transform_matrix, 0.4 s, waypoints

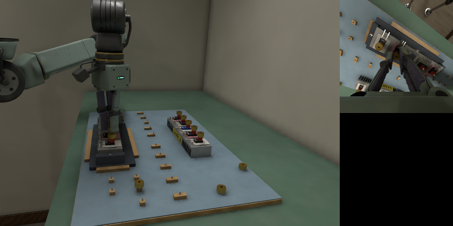R 438 -260 86, 0 1 -100, -15 99 1, 15. Base. Camera 215 -783 292, 58 76 -29, 80 -60 5
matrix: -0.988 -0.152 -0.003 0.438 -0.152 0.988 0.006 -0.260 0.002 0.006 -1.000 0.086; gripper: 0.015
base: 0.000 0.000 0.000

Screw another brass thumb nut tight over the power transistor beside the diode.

matrix: -0.740 0.672 -0.007 0.437 0.672 0.740 0.006 -0.260 0.009 0.000 -1.000 0.087; gripper: 0.009
